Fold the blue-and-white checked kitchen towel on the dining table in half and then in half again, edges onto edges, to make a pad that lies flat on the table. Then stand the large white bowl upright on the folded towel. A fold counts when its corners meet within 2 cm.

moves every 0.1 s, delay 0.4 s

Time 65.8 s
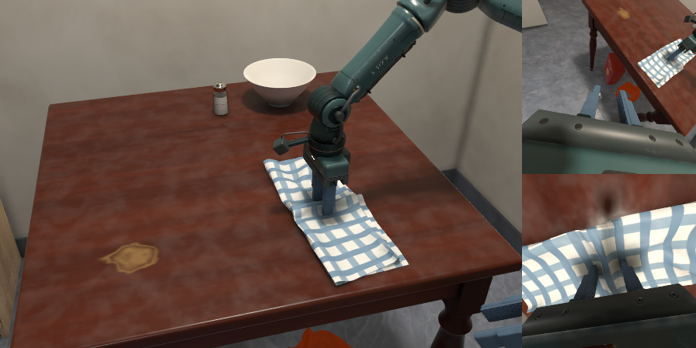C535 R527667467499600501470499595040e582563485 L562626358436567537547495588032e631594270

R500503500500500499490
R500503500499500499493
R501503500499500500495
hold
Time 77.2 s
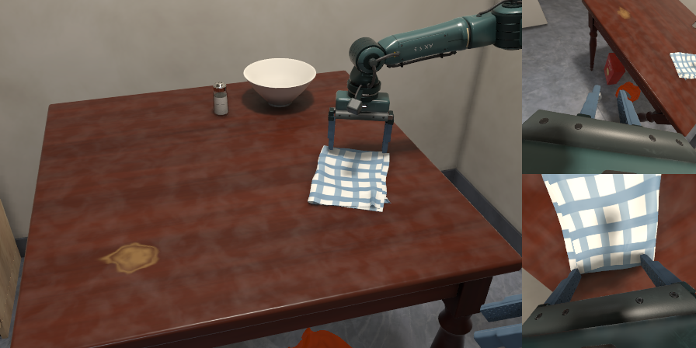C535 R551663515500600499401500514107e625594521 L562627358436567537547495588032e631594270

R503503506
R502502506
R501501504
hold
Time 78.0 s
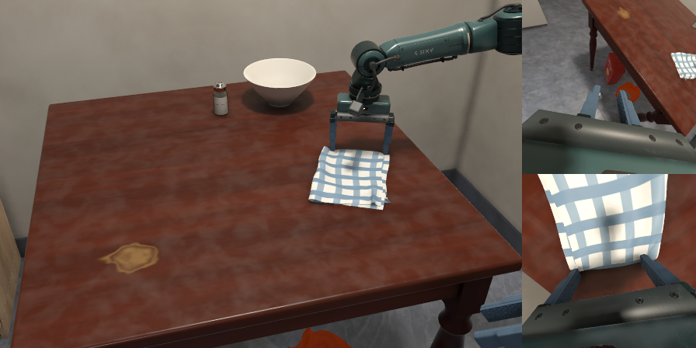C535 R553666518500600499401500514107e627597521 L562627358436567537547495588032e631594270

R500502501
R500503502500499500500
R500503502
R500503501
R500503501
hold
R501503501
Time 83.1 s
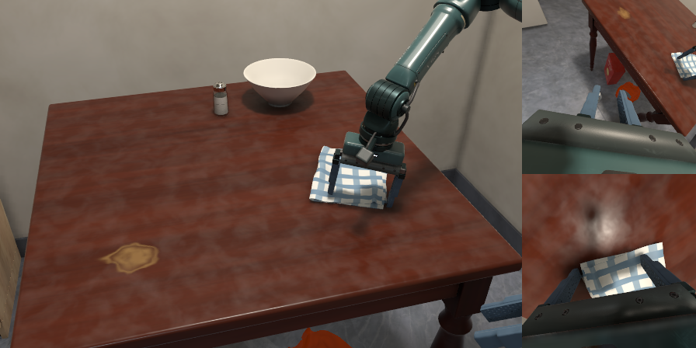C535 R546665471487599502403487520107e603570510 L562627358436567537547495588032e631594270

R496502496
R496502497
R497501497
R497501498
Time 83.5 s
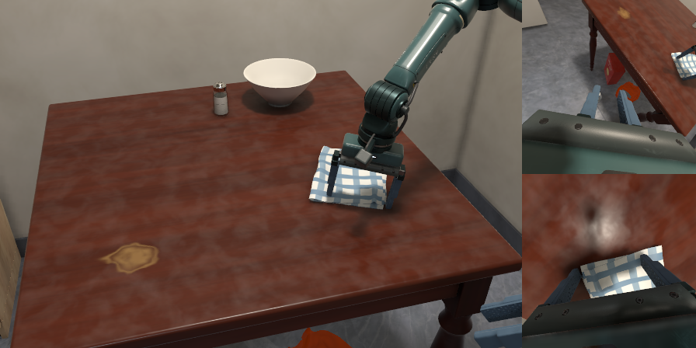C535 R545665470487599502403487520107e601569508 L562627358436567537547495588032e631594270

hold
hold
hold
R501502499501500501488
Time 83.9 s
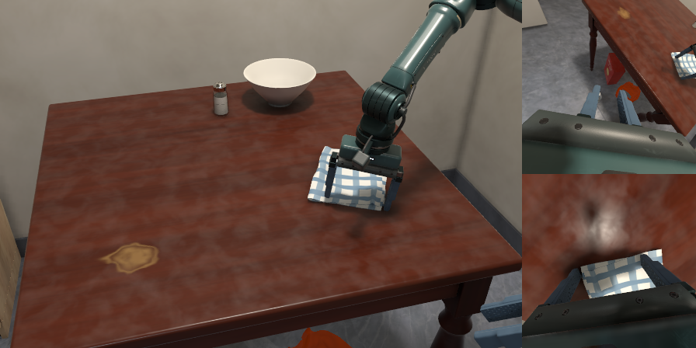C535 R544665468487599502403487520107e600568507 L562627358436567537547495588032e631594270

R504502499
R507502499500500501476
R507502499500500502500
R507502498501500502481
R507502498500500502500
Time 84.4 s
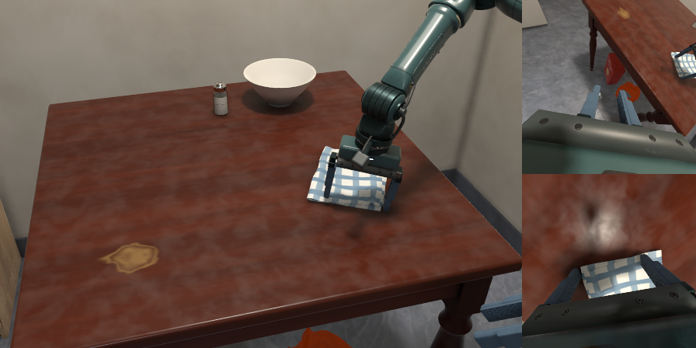C535 R544666468487599503403486520102e599568507 L562627358436567537547495588032e631594270

R507502499500500502484
R507502499
R506503499500500501486
R506503499
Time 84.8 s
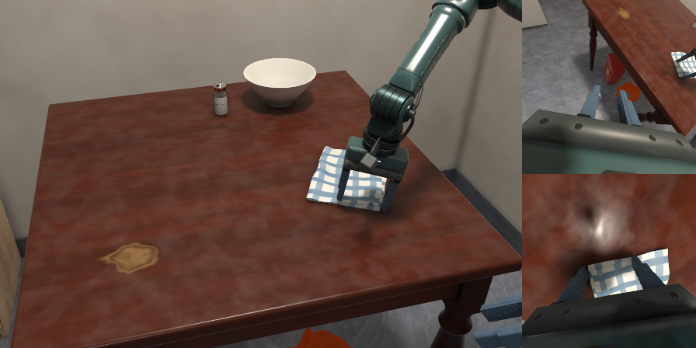C535 R547666467485599503403485520073e601568508 L562627358436567537547495588032e631594270

R505503500500500498500
R503504500499500494500
R501504500498500492500
R501504501498500492500
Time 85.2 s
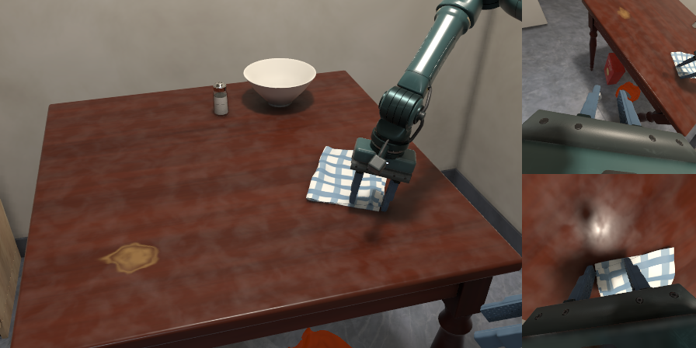C535 R550666467484599503403483519048e603569509 L562627358436567537547495588032e631594270

R501503501499500494500
hold
hold
R501502500
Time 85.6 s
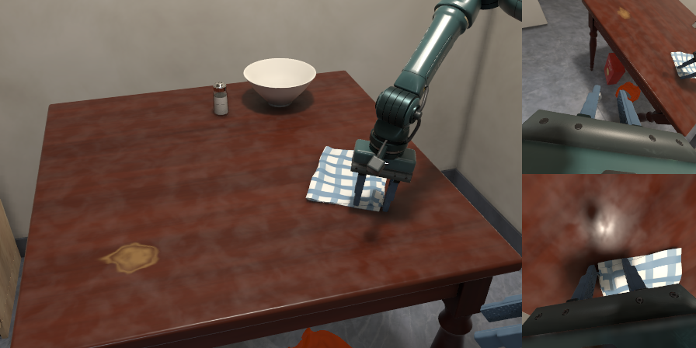C535 R551667467492600502402492520046e601568507 L562627358436567537547495588032e631594270

R501503500
hold
hold
R501503500500500500494
hold
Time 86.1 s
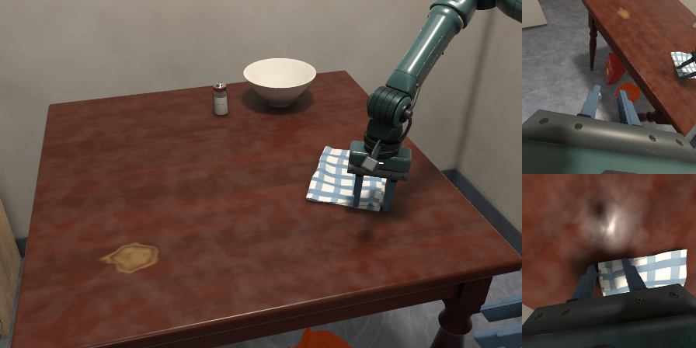C535 R551667467495600501402495520046e600568507 L562626358436567537547495588032e631594270

hold
hold
R500503501500500500497
R500503501500500500497
hold
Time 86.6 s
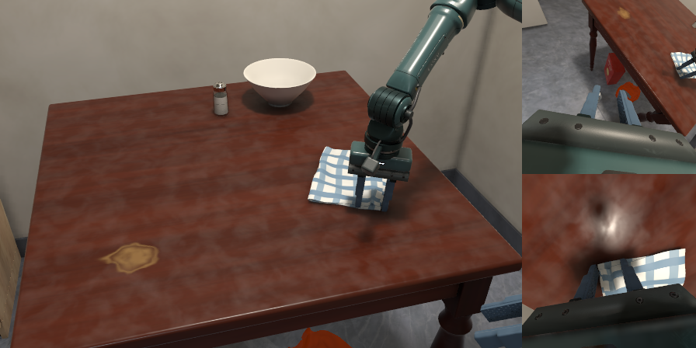C535 R551667466495600501402495520040e600568507 L562627358436567537547495588032e631594270

hold
R500503501500500500495
hold
hold
hold
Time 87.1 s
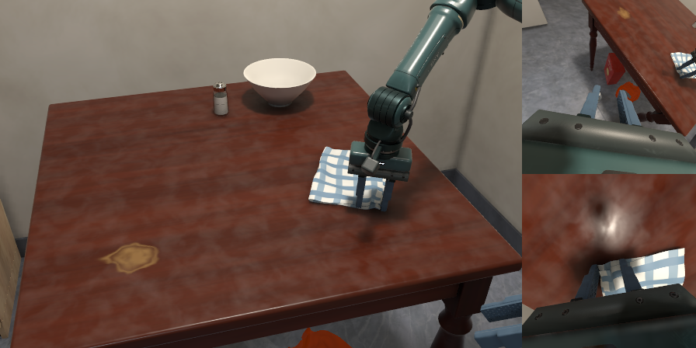C535 R551667466496600501402495520037e600568507 L562627358436567537547495588032e631594270

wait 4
R500499500
R500496501
R500492501
R501488502
R501487503
R501488503
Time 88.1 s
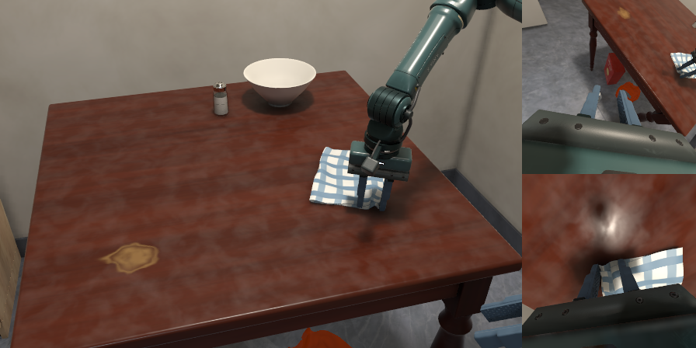C535 R551667467496600501402495520032e600568507 L562627358436567537547495588032e631594270

R500492502
hold
hold
hold
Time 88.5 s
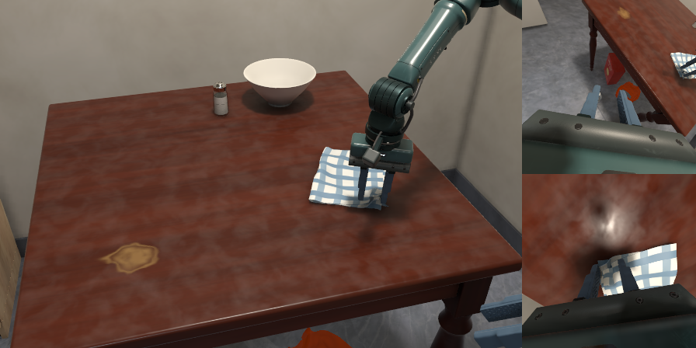C535 R551662468496600501402495520032e603567509 L562627358436567537547495588032e631594270

hold
R505500502499519499497
R510500503498539498494
R511501503498545498500
R510501502498545497500
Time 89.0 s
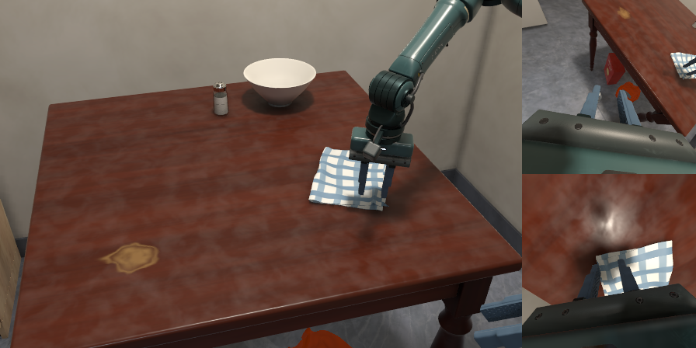C535 R551660468496600501402495520032e604567509 L562627358436567537547495588032e631594270

R510502502498546497500e508506506
R510503503499546498496e508507506
R509504503500546499500e508506506
R508504502500542499500e506504504
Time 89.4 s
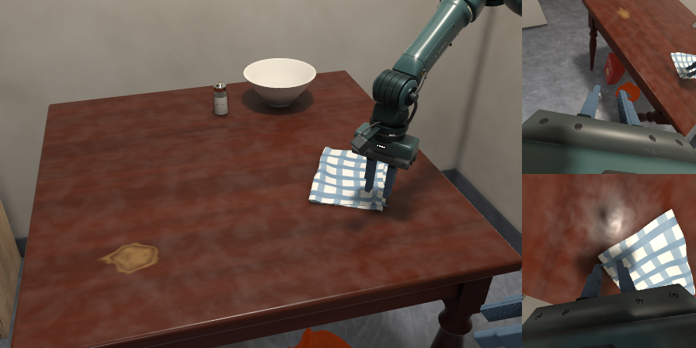C535 R554660469498600501421498561026e606568511 L562627358436567537547495588032e631594270

R505503501500526499500e504504503
R502501500500510500500
hold
hold
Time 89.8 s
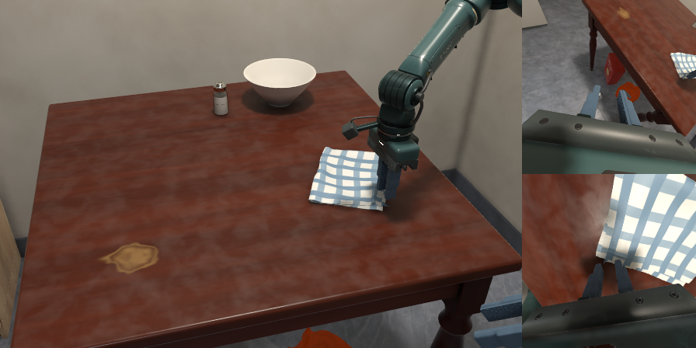C535 R559661470500600500479500598022e610571514 L562626358436567537547495588032e631594270

R500504501502503499500
R501508502504507499500
R502509502504509499500
R501508502502508500500
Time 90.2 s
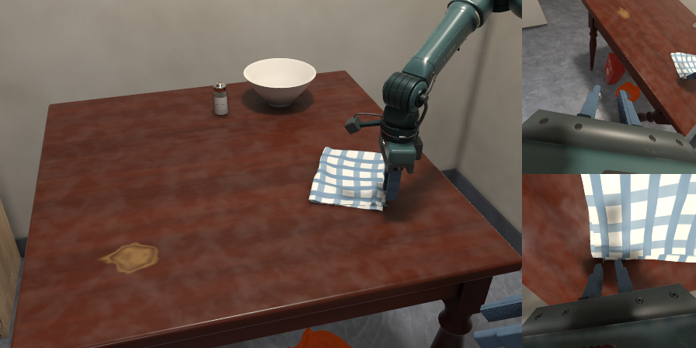C535 R560662471500600500503500600022e611572515 L562627358436567537547495588032e631594270

R500505501501505500500
R500503500
hold
hold
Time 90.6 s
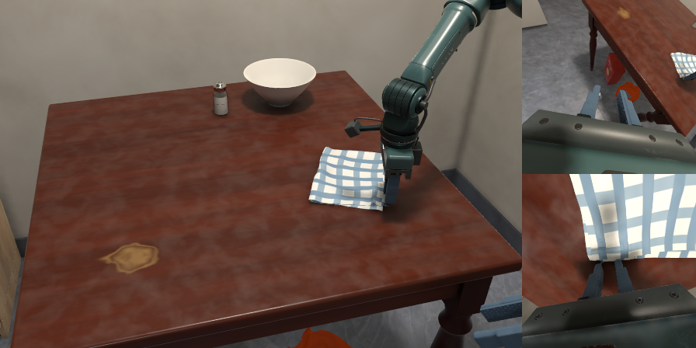C535 R561665471501600504511496599022e608570512 L562627358436567537547495588032e631594270

hold
R500501500
R500502501
R500503501
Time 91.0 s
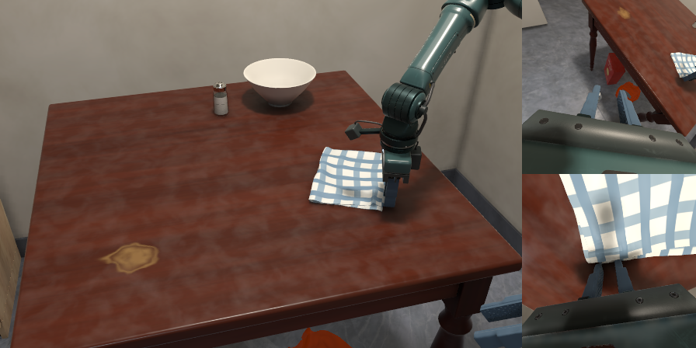C535 R561667471501600505516495599022e606569512 L562627358436567537547495588032e631594270

R500503500
R500504500
hold
hold
hold
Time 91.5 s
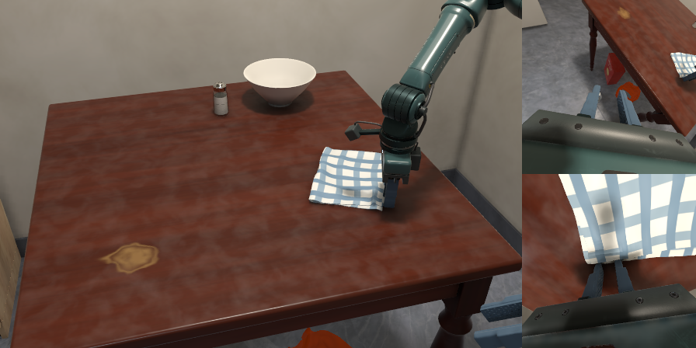C535 R561667472501600505516495599022e606570512 L562626358436567537547495588032e631594270

R501503500500500499504
R501503499
R500503498500500500508
hold
R501503498500500499504
R501503498
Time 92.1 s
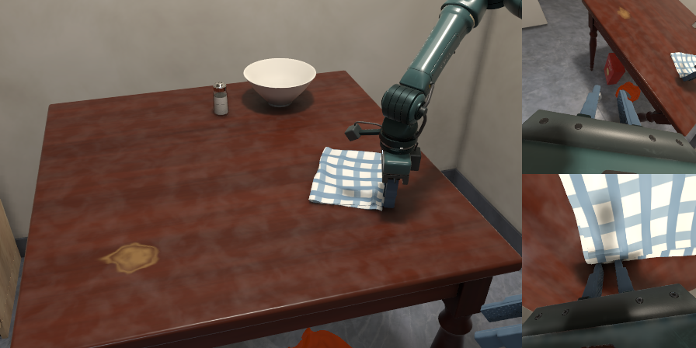C535 R561667471501600505516495599026e606569511 L562627358436567537547495588032e631594270

R501504498
hold
R501503499
hold
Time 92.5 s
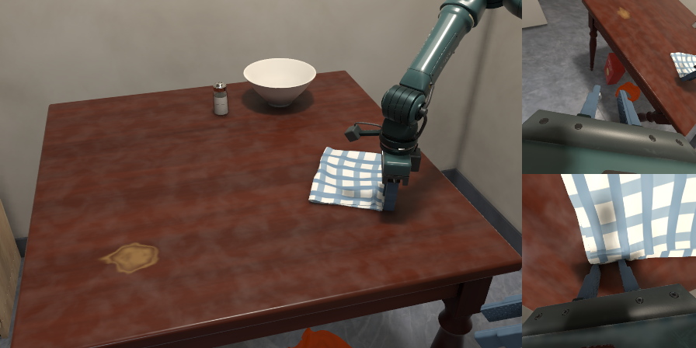C535 R560667471501600505516495599034e605569511 L562627358436567537547495588032e631594270

hold
R501503500500500500504
R501503499
R501503498500500499505
R501503498
R500503498
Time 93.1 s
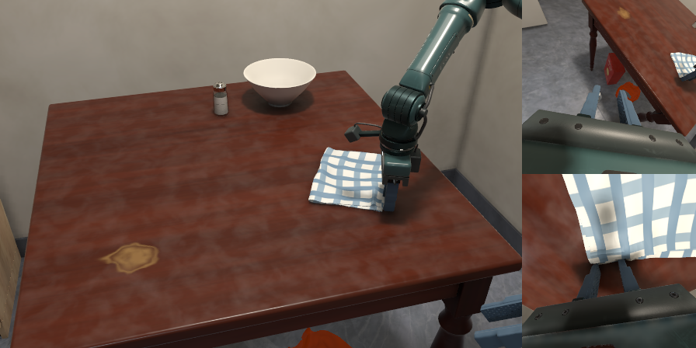C535 R560667470501600505516495599034e604569510 L562627358436567537547495588032e631594270

hold
hold
hold
R500499500500500500500
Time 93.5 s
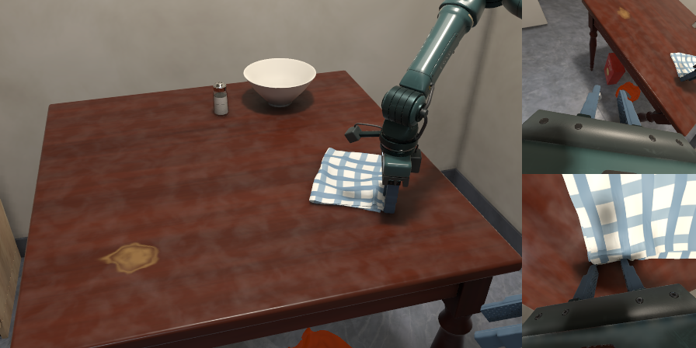C535 R560667469501600505516495599042e604568510 L562627358436567537547495588032e631594270

R501497500
R501493499
R502489499
R502487500
R501489500
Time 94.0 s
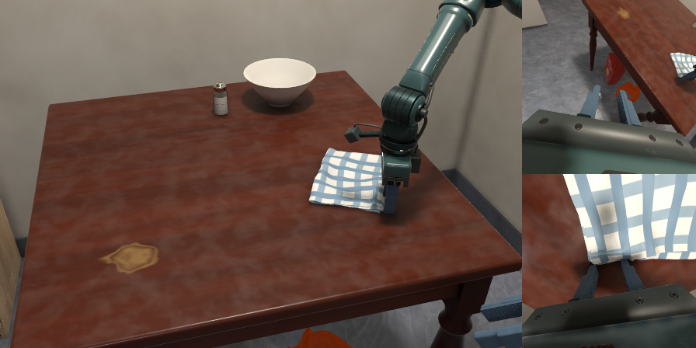C535 R560667469501600505516495599042e604568510 L562627358436567537547495588032e631594270

R501494500
hold
R500500500
hold
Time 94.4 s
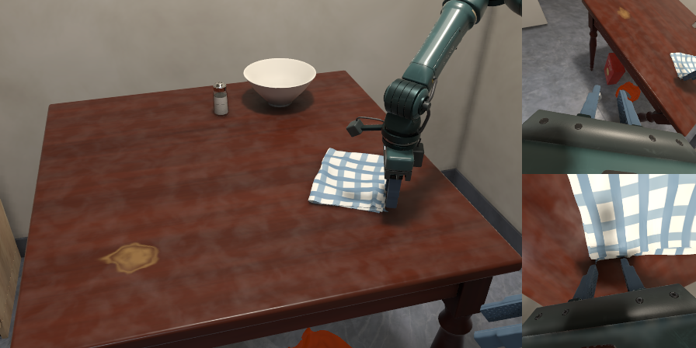C535 R561663469501600505516495599042e606568511 L562627358436567537547495588032e631594270

R499498501
R497488507500499500500
R494477514501498501503
R491471521504496502500
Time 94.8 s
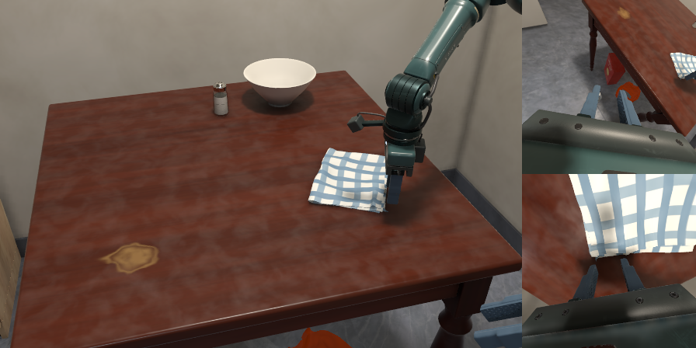C535 R561661469501600505516495599042e607568512 L562627358436567537547495588032e631594270

R488470528507493504503
R484472536511490505500
R481474543514488506500
R479478549516487506500e511495503
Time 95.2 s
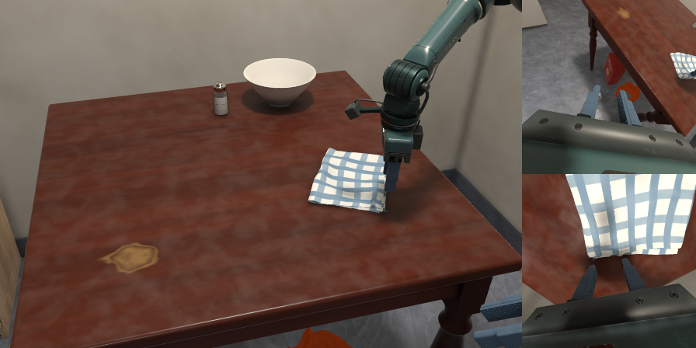C535 R558652475499600508513493599045e613569515 L562627358436567537547495588032e631594270

R477482554517486506500e510488501
R475486559519486505500
R474489562520486505500
R473491563520487504500
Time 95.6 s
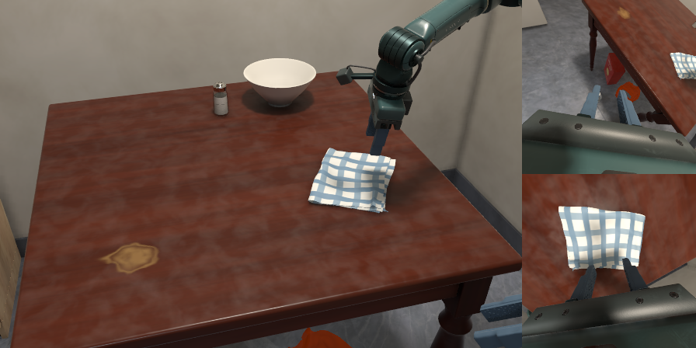C535 R552642490490597522500478597048e618571518 L562627358436567537547495588032e631594270

R473490563520487504500
R474491563520488503500
R475493561519489502500
R478499552516492501500
